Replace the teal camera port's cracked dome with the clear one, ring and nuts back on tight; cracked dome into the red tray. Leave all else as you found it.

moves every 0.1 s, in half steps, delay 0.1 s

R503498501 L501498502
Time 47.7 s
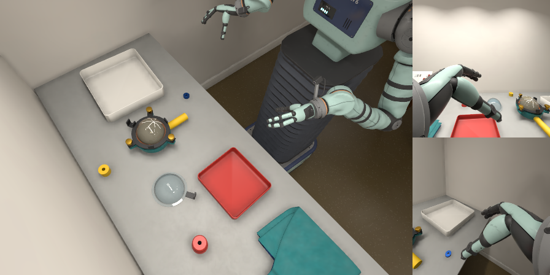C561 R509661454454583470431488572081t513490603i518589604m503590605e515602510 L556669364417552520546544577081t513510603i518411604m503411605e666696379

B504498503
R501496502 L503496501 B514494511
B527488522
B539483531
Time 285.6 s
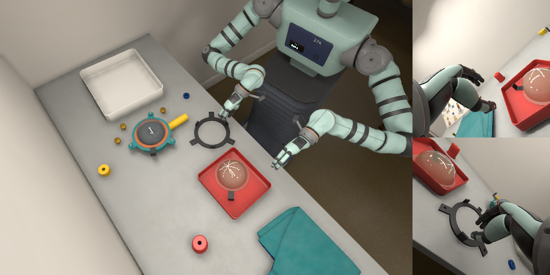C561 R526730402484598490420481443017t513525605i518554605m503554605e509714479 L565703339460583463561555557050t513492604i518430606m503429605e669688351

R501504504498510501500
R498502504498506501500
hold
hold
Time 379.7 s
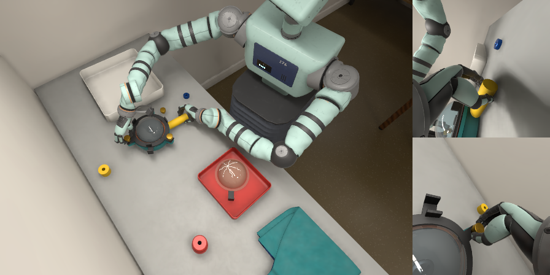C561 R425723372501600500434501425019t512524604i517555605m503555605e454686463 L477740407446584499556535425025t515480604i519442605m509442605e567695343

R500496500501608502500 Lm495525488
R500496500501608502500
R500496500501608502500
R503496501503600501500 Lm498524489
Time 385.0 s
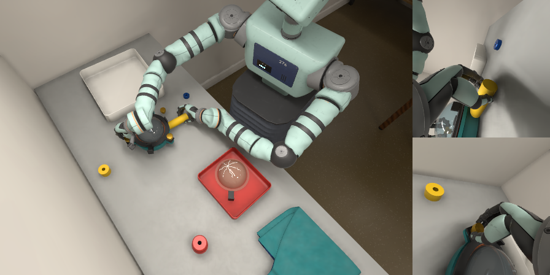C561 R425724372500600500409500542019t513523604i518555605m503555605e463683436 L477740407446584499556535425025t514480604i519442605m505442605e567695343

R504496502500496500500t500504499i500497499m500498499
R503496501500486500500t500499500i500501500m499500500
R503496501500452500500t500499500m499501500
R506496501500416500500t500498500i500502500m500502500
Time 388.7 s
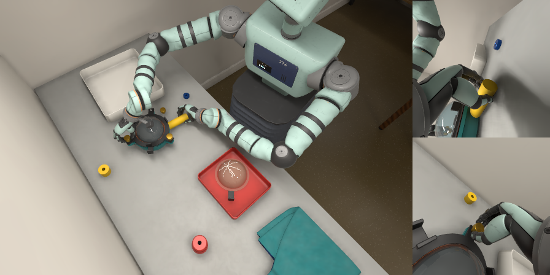C561 R425724372501600500406501466019t513525604i518556605m503556605e454682458 L477740407446584499556535425025t514480604i519442605m505442605e567695343

R501498502501608502500
R503496501503600501500
R504496502504562502500
hold
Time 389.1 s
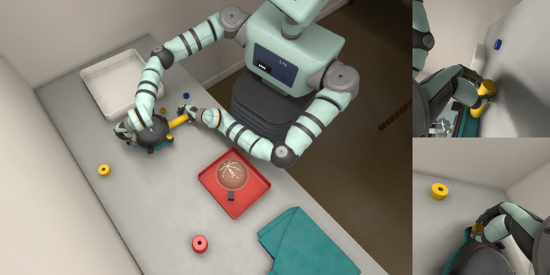C561 R425724372501600499406501534019t513524604i518555605m503556605e460682439 L477740407446584499556535425025t514480604i519442605m505442605e567695343

hold
hold
R504498502502498499500t500507498i500494498m500497499
R504498502502488499500t499500500i500499500m500500501
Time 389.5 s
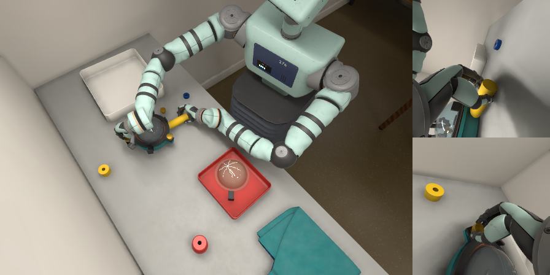C561 R425723372500600500409500542019t514524604i518555605m503556605e462681437 L477740407446584499556535425025t514480604i519442605m505442605e567695343

R504498502499452498500t500499500i500501500m500501500
R504498502499414498500t500498500i500502500m500502500
R504498502500398500500t500498500i500502500m500502499
R504496502500394500500t500497500i500502500m500503500
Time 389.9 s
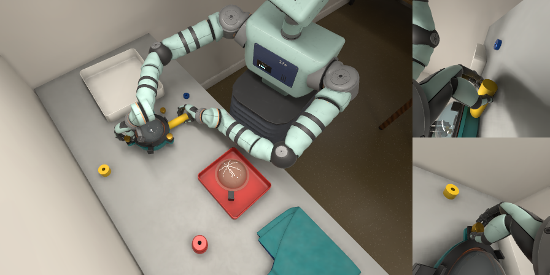C561 R425724372501600500400501499023t514522604i518558606m503557606e458683446 L477740407446584499556535425025t514480604i519442605m505442605e567695343

R504496502500392500500t499495500i500504500m500504500
R503496501500392500500
R501496502497394499500m501502500
R501496502497394499500
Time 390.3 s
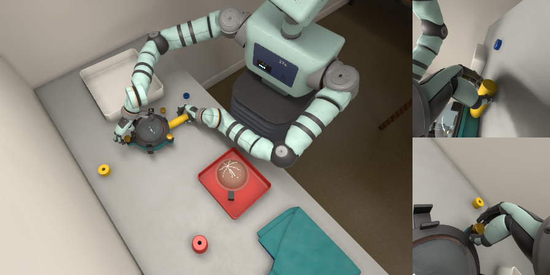C561 R426724373500600501432501427031t513518604i518562606m503561606e454684461 L477740407446584499556535425025t514480604i519442605m505442605e567695343

R501496502497394499500
R499496503499394498500
R500496500499394498500
R502494499497400499500
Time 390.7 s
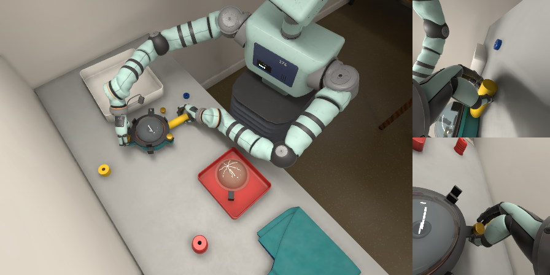C561 R425724373500600501494501400032t513517604i518562606m504562606e454685462 L477740407446584499556535425025t514480604i519442605m505442605e567695343

R504494499497438499500
R506496501498478501500
hold
hold
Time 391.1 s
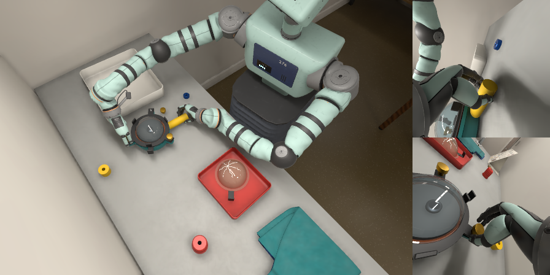C561 R425724373500600499541499409032t513517604i518562606m504562606e456684452 L477740407446584499556535425025t514480604i519442605m505442605e567695343

Rt500503500i500496500m500497500
R501496502t500505500i500494500m500494500
hold
Rt500504500i500494500m500494500
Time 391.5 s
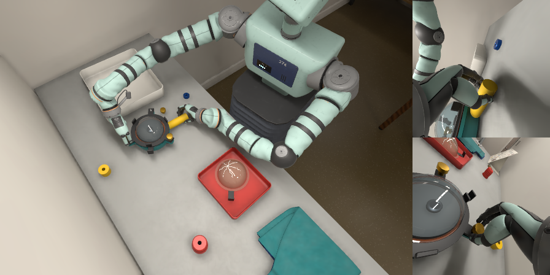C561 R425724373500600499541499409026t513520604i518558606m504558606e456684452 L477740407446584499556535425025t514480604i519442605m505442605e567695343

Rt499504500i500494499m500499499
Ri500499499
Rt500503499i499497499m500497499
R503496501500508500500t501508498i499493498m500494499
R503496501502546499500t501510497i499491498
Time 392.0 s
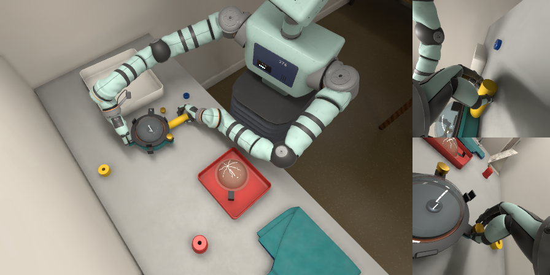C561 R425724373500600499541499409021t513523605i518556605m504557605e456684452 L477740407446584499556535425025t514480604i519442605m505442605e567695343

R501496502503586501500
R503496501500602500500t501512497i500491498m500494498
R503498501498606501500t501513496i500490497
R503498501498608501500t501515496i499489497m500493498
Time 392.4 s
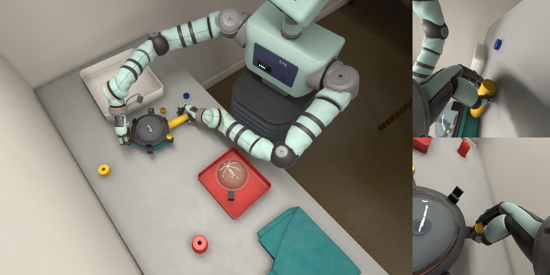C561 R425724373500600501489501401019t513523604i518554605m503556606e454684463 L477740407446584499556535425025t514480604i519442605m505442605e567695343

R503498501498606501500
R503498501500606500500t502514496m500492497
R503498501500608500500
R503498501501608502500
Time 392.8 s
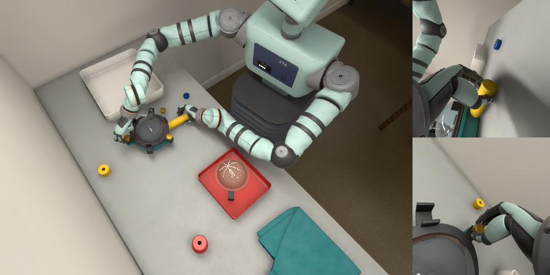C561 R425724373501600500421501439018t513525604i518555606m503556606e454681462 L477740407446584499556535425025t514480604i519442605m505442605e567695343

R503498501501608502500
R504498502501608502500
R504498502503600501500
R504496502503562501500
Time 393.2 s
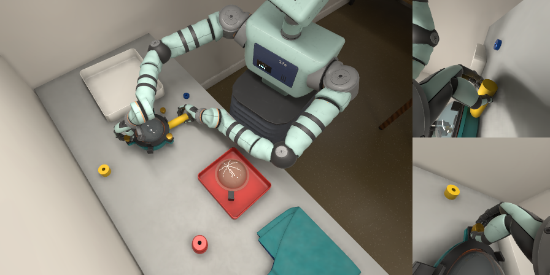C561 R425724373501600499400501506018t514524604i518555606m503556606e458681444 L477740407446584499556535425025t514480604i519442605m505442605e567695343

hold
hold
Rt499514495
Rt499510497i500491497m501495498
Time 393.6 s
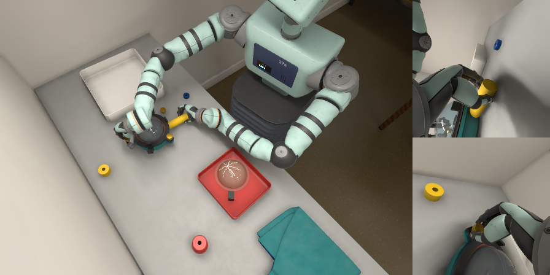C561 R425723373500600499409501542018t515524604i518555606m503555605e461680437 L477740407446584499556535425025t514480604i519442605m505442605e567695343

R504498502500498500500t499504499i500497499m500498499
R504498502500488500500t500499500i500501500m500501500
R506498501500452500500t500499500i499502500m500502500
R506498501500414500500t500499500i500502500m500502500e469504572
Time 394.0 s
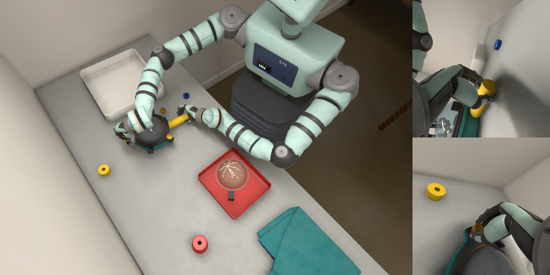C561 R425724372500600499406501534021t515523604i518556606m503556606e461681438 L477740407446584499556535425025t514480604i519442605m505442605e567695343

R505498504500398500500t500498500i500502500m500503500
R504496502500394500500t499494500i500506500m500505500
R504496499500392500500
R503496501500392500500t498496500
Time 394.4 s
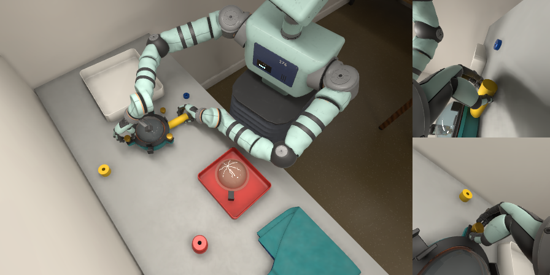C561 R425724373500600500408500460029t515519604i518561606m503560606e455682455 L477740407446584499556535425025t514480604i519442605m505442605e567695343

R504496502499394498500i500501499
R502498503497394499500
R501496502497394499500i500499500
R500496500497396499500
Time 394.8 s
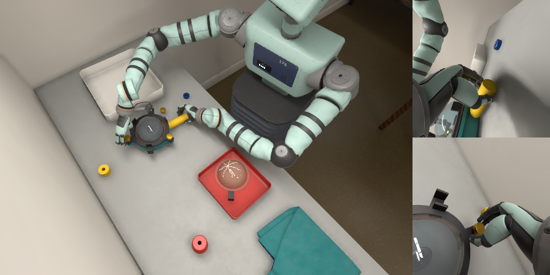C561 R425724373500600501465501406033t513517604i518562605m503562606e453682465 L477740407446584499556535425025t514480604i519442605m505442605e567695343

R500496500499394498500
R503496501499402498500
R506496498497438499500
hold
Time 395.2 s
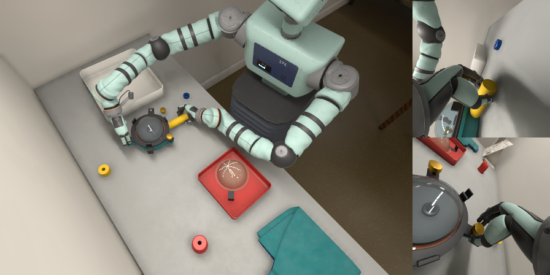C561 R425724373501600500537499407033t513517604i518562606m503562606e455684455 L477740407446584499556535425025t514480604i519442605m505442605e567695343

R504496502
R502496503501500502500
Rt500502500i500496500m501496500
Rt500505500i500494500m501494500
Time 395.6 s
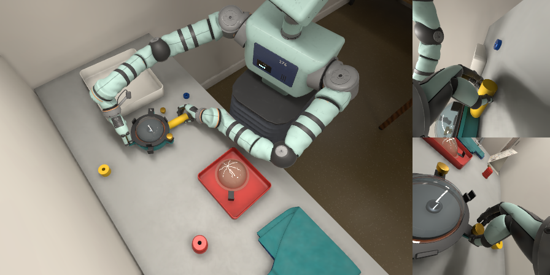C561 R425724373500600499541499409033t513517604i518562606m503562606e456684452 L477740407446584499556535425025t514480604i519442605m505442605e567695343

Ri500494500
Ri500494500m500494500
Rt500504501i500494500m500494500
Rt500504500m500499499
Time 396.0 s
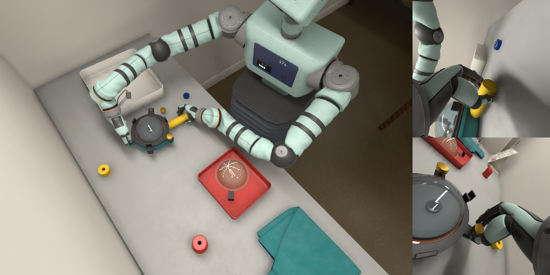C561 R425724373500600500541500409022t513521604i518555606m504556606e456684452 L477740407446584499556535425025t514480604i519442605m505442605e567695343

Rt500502500i500497499m500498499 Lt511448462
Rt500508497i500494497m500496498
Rt500511497i500492497m500495498
hold
Rt500511497i499491498m500494498
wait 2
Rt501512497i499491497
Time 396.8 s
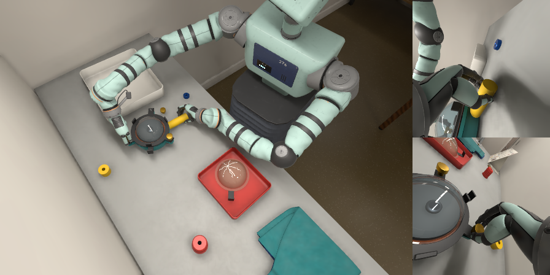C561 R425724373500600500541500409019t513522604i518553606m503555605e456684452 L477740407446584499556535425025t514480604i519442605m505442605e567695343

Rt501514496i499490497m500493498
Rt501516495i499489496
R503496501500508500500
R500496500500546500500
R500496500500586500500
R503496501500602500500
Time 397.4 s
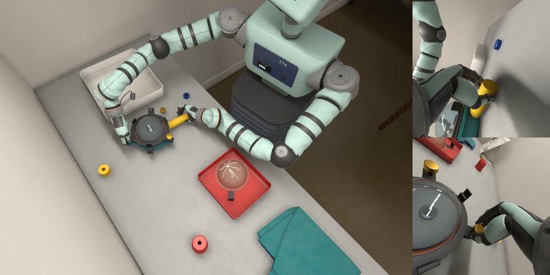C561 R425724373500600500518500402018t514523604i517553605m503554606e455684456 L477740407446584499556535425025t514480604i519442605m505442605e567695343

R503498501500606500500
R503498501500606500500
R504498499498606501500
R503498501498608501500
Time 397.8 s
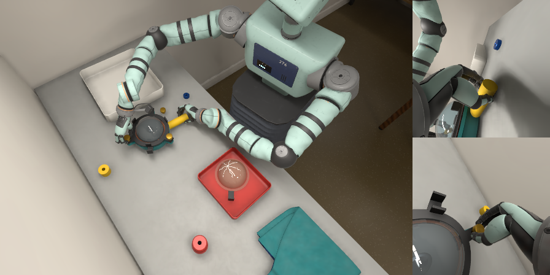C561 R425724373501600501443501418018t513524604i517553605m503555606e453681465 L477740407446584499556535425025t514480604i519442605m505442605e567695343

R503498501500608500500
R504498499500608500500
R503498501501606502500
R504498502503606501500
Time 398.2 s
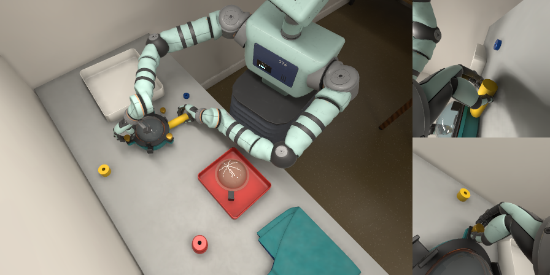C561 R425724373501600499403501476018t513524604i517554605m503555606e455680454 L477740407446584499556535425025t514480604i519442605m505442605e567695343

R506496501503600501500
R507496500501562502500
R507496500501522502500t499514496i500487496m501492497
hold
